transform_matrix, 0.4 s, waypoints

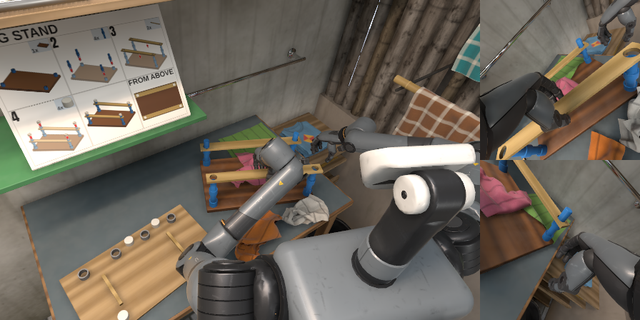R 666 -288 876, 0 0 -100, 90 43 0, 46, tips 17 16 123, 26 78 124, 6 78 124, -15 78 121. L 541 -14 959, 0 -1 -100, -99 11 0, 30, tips 17 -23 124, 26 -70 125, 6 -69 124, -14 -68 121. Base. Camera -116 283 1730, 67 -20 -71, -23 -97 7
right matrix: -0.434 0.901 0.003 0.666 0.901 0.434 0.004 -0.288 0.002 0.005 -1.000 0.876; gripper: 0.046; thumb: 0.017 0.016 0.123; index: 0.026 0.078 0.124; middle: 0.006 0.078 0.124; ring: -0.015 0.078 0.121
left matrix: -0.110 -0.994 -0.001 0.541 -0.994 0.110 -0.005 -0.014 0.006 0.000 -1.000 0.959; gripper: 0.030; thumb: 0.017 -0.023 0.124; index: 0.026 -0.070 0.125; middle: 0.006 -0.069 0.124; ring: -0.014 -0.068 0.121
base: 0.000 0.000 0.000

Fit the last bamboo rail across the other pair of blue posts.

right middle: 0.006 0.079 0.124; ring: -0.016 0.079 0.121
left matrix: -0.103 -0.995 -0.002 0.540 -0.995 0.103 -0.013 -0.013 0.013 0.000 -1.000 0.953; gripper: 0.016; thumb: 0.020 -0.053 0.114; index: 0.025 -0.054 0.120; middle: 0.006 -0.060 0.122; ring: -0.014 -0.063 0.120
